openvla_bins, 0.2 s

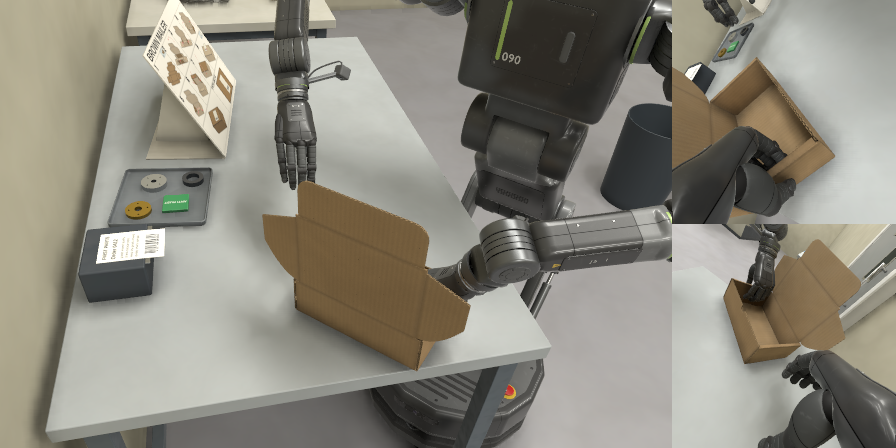R -62 -103 1060, -2 82 57, 16 56 -81, 78, tips 15 0 125, 21 93 125, 4 94 125, -13 94 121, -28 95 107. L 178 161 902, 10 82 57, 82 26 -51, 4, tips 16 -40 122, 22 -60 125, 4 -59 124, -12 -59 120, -27 -57 109. Base. Camera 1551, 4 -76 -65

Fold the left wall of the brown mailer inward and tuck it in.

129 127 128 128 128 128 208 128 128 128 128 128 128 128 128 128 128 128 128 128 128 128 128 129 130 128 128 128 0 127 128 129 128 128 128 128 128 128 128 128 128 128 128 128 128 128 128
